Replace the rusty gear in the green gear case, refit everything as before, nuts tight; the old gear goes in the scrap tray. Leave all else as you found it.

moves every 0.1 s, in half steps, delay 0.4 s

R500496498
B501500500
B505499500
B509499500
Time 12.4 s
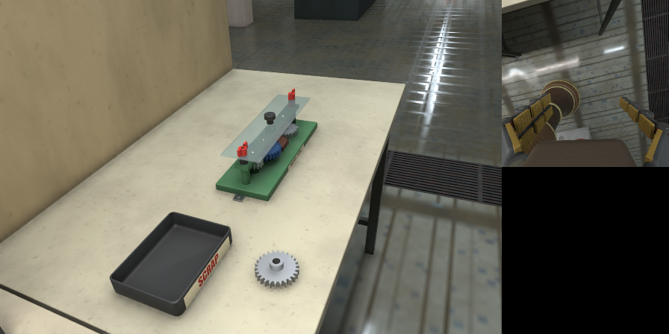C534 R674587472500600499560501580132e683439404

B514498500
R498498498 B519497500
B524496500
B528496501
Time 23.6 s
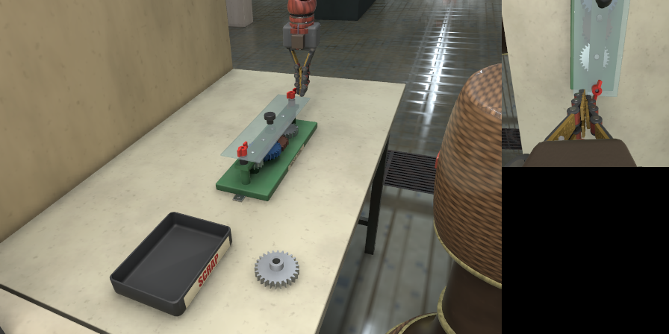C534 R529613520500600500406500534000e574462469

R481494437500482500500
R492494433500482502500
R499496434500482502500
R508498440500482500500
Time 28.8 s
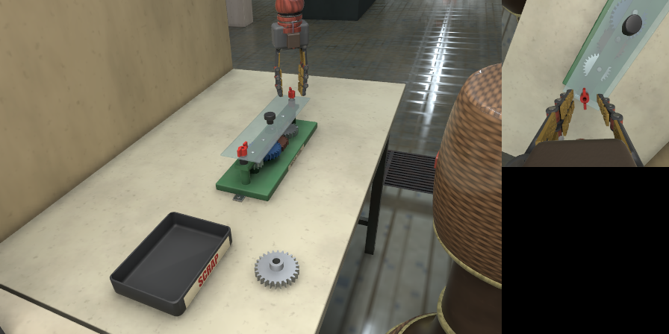C534 R522611516500600500401500487050e571462466

hold
hold
hold
hold
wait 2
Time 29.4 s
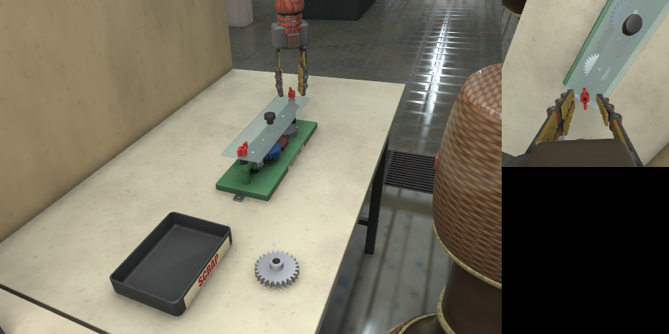C534 R522611516500600500401500487045e571462466

hold
hold
hold
hold
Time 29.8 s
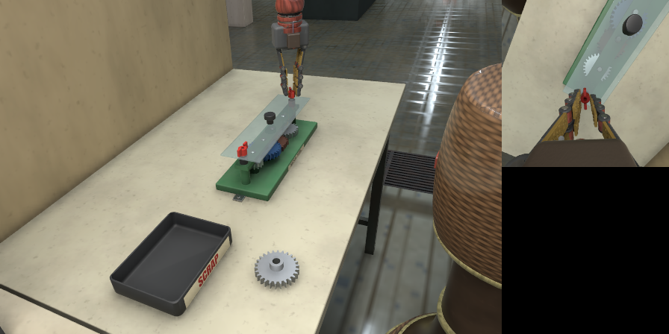C534 R522611516500600500401500487019e571462466

hold
R502494500
R502478500
R504460503
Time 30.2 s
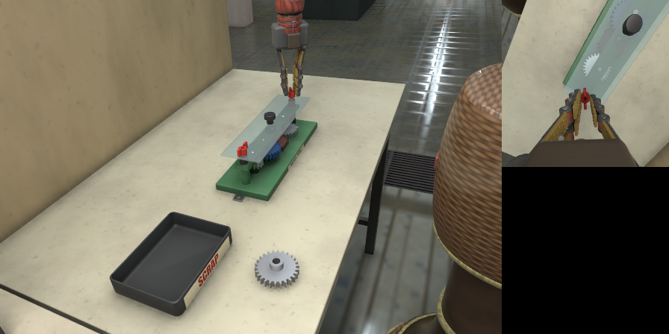C534 R522611516500600500401500487018e571462466

R514452523500504500500
R527458547498508500500
R538478571498512500500
R544504583500514500500
R539544576500514500500
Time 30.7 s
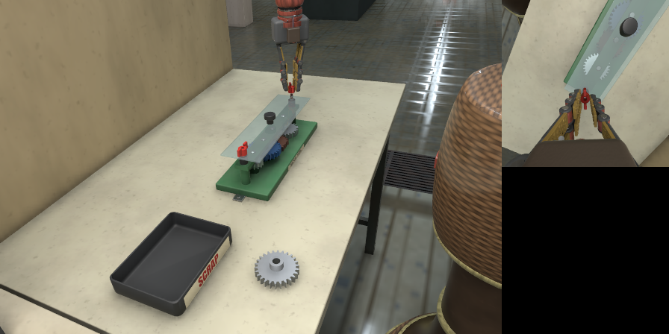C534 R523606517500600501401500487018e572460465

R531578556502516500500
R520602533502516498500
R511606517502516498500
R505600505502512500500
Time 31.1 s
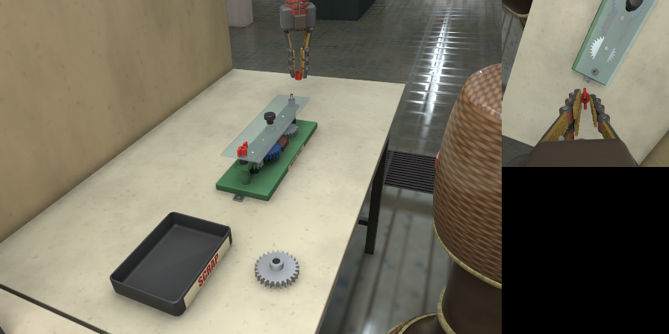C534 R530604531500600499400500495018e577460471

R502586498504508503500
R501560496
R501538494502502500500
R499518496
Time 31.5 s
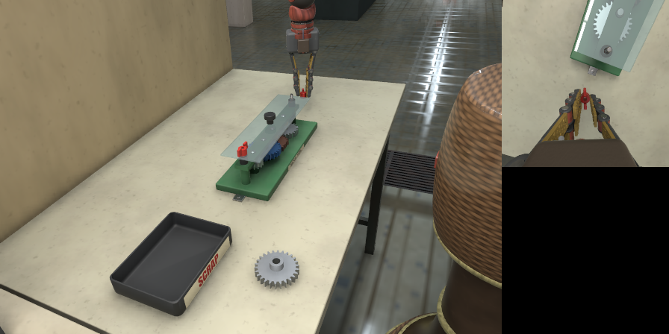C534 R533625538501600499400501506018e575474481

R501510496
hold
hold
R500500498500500500513
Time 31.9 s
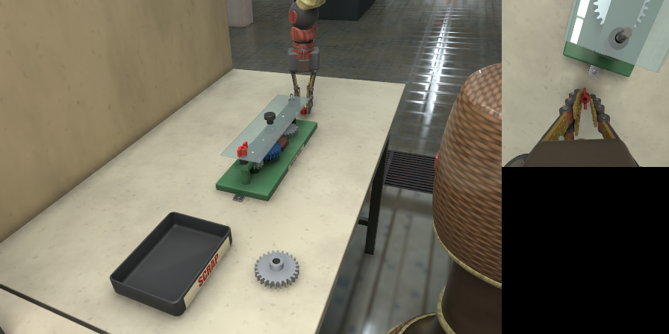C534 R534636538500600500400500509018e572484485

hold
hold
hold
hold
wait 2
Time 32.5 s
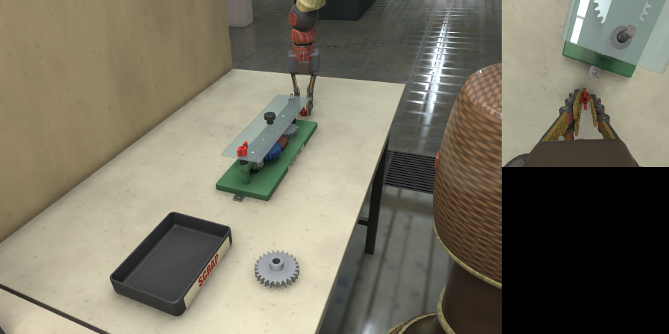C534 R534637538500600500400500509018e572485485

hold
R500492498
R500476498
R500454498
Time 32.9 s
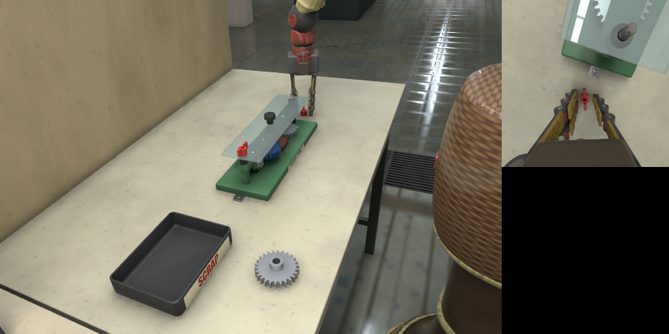C534 R534638538500600500400500509031e572485485

R499422494500502500500
R497402487500504500500
R490388480500506500500
R485392466498508500500
